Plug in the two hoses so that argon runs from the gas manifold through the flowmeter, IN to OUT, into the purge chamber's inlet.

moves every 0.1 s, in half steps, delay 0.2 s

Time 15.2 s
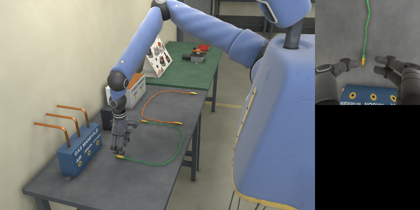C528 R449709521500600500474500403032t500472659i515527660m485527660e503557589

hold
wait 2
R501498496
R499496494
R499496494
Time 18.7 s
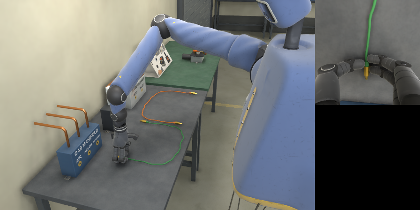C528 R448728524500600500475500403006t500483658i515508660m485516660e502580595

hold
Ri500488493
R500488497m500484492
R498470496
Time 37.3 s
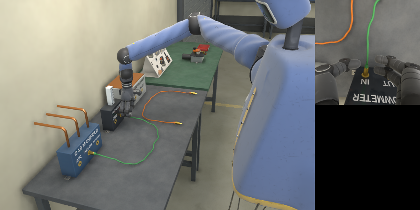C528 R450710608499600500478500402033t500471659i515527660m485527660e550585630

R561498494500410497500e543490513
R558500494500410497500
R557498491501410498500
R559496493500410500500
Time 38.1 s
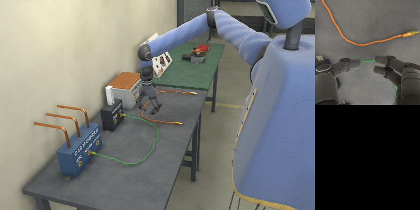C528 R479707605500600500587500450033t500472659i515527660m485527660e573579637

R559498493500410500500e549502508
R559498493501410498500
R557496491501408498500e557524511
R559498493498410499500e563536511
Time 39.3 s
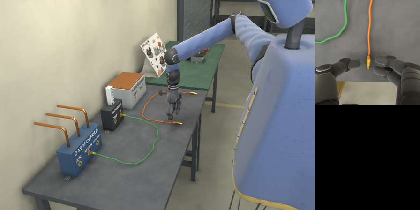C528 R515714602500600500532500595033t500472659i515527660m485527660e606590642

hold
hold
hold
hold
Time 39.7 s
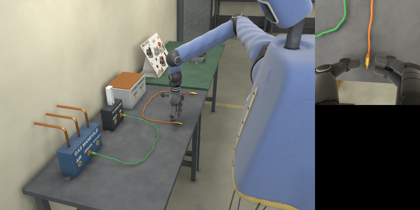C528 R517716602500600500528500596033t500472659i515527660m485527660e608592642

hold
R500496500
hold
hold
hold
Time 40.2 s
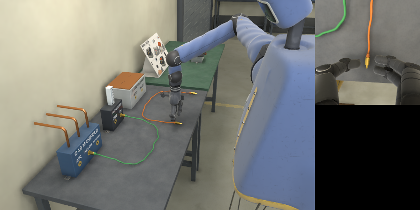C528 R517716603500600500529500596033t500472659i515527660m485527660e608592642

R496514502500498500500t500505500i500495500m500495500
R491530508500496500500
R492538507
R495536504t500503499i500498499m500497499e496524502
R500528500t500501500i500499500m500499500e502524501
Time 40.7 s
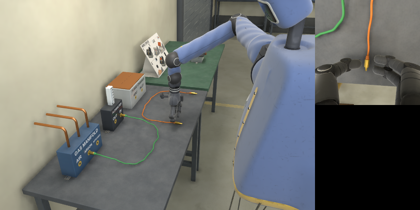C528 R516720603501600500527500596026t500475659i515524660m485524660e606592642

R503518500t500501499i500497499m500497499
R502508497500498503500t500505497i500494498m500494497
R501506496t500499500i500500501m500501500
R501502496500500500500t500499501i500502501m500502501
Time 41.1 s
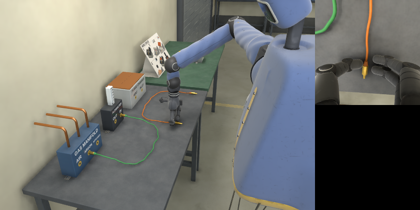C528 R515726604501600500527500596022t500477658i515522659m485521660e605596642

hold
hold
R501496498
Rt500504500i500496500m500496500
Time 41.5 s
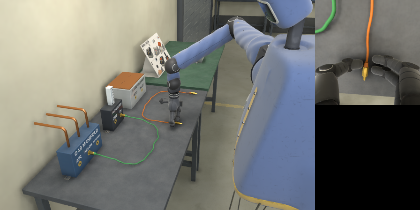C528 R515728604500600500526500596021t500477658i515521660m485521660e604596642

Rt500505500i500495500m500495500
Rm500495500
Rt500504500i500495500m500495500
Ri500495500m500495500
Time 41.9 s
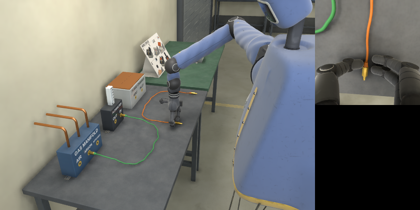C528 R515727604500600500526500596016t500480658i515519660m485519660e604596642

Rt500503500i500495500m500495500
Rt500498500i500495500m500499500
Ri500495500
Ri500495500
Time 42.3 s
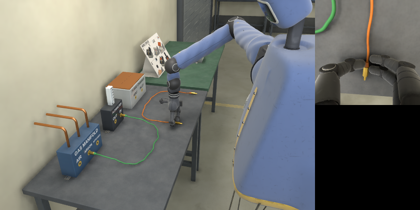C528 R515727604500600500526500596009t500483658i515514660m485514660e604596642

Rt500501500i500500499m500499499
Rt500508497i500496497m500493497
Rt500515492i500491494m500488494
Rt500518489i500487492m500485492
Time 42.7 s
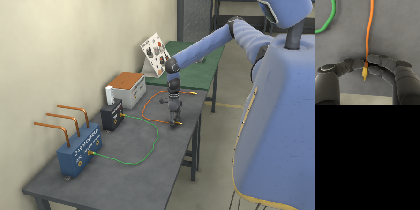C528 R515727604500600500526500596007t500481658i515509660m485514660e604596642

Rt500517490i500487493m500485492
hold
Ri500488493
R500486497500502500500t500516490m500483491
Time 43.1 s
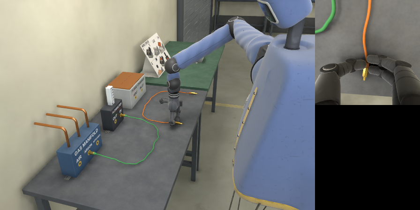C528 R515728604500600500527500596001t500486657i515507658m485512660e604596642

R500464497500504500500i500487493
R491446493500516500500
R471442488500544500500
R451450482500572500500t500517489
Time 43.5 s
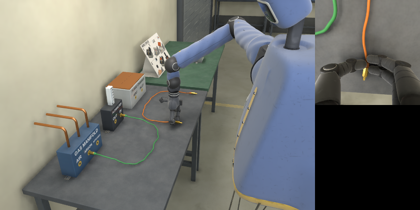C528 R515725604500600500528500596001t500486658i515507659m485512660e605595642

R440462479500584500500m500483491e441480497
R439472478500588500500e435480495
R439474478500590500500e438484495
R442478477500590500500e439492493
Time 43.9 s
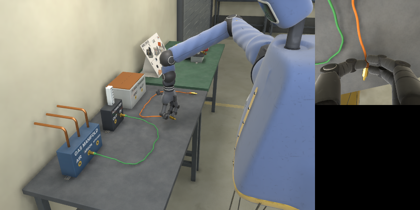C528 R506715601500600500567500575000t500486658i515506659m485512660e598592642

R442482477500588500500e438494492
R442490477500590500500e441498492
R440494476500590503500e440500489
R440498476500590503500e443504489
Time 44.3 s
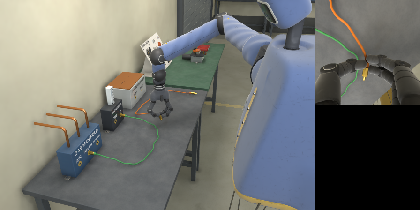C528 R493711597500600500598500519000t500486658i515506659m485512661e584589640

R442498477500590500500e437504487
R442498477500590500500e440508486
R439498478500590503500e444508484
R440500479500590503500e447512484
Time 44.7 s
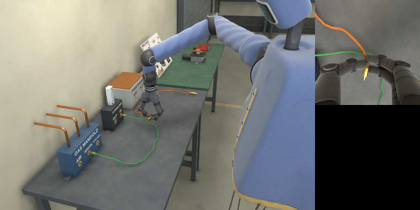C528 R480711593500600500589500455000t500486658i515506659m485512661e571589638

R440496479499590502500e445512483
R439498478499588502500e442508480
R438506479500586500500e434490474
R434508487500576500500e437490474
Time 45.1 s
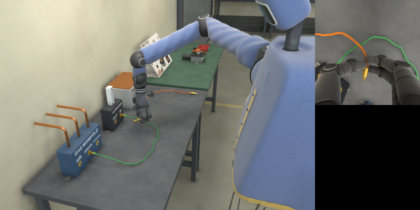C528 R467711589500600500543500410000t500486658i515506659m485512661e559590634

R433510498502560501500
R442514506500542503500
R460512509500524503500
R477506507499512502500
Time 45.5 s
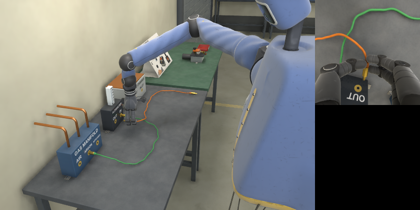C528 R453714587500600500490500401000t500486658i515506659m485512661e545589628

R488502503500506500500
R493500499502504501500
hold
R500496497
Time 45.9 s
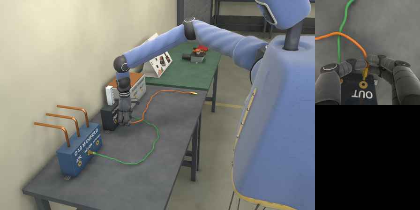C528 R447716589500600499477500403000t500486658i515506659m485512661e541592626

hold
hold
R494498501500496497500
R488500503500492497500
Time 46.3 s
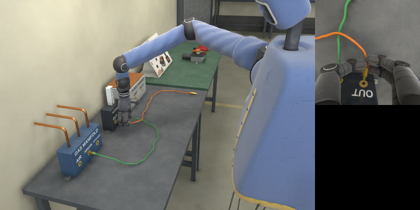C528 R446716589499600500477500403000t500487658i515506659m485512661e540592626

R485500503
R488500503500498500500
R494498501500498500500
R498496499
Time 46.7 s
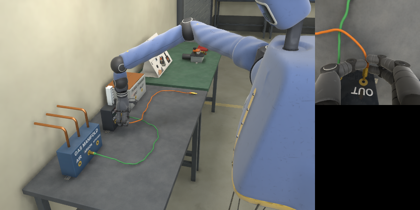C528 R443717590501600500480500402000t500487658i515506659m485512661e538592625

hold
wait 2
R500498497
R496498499
R493496499
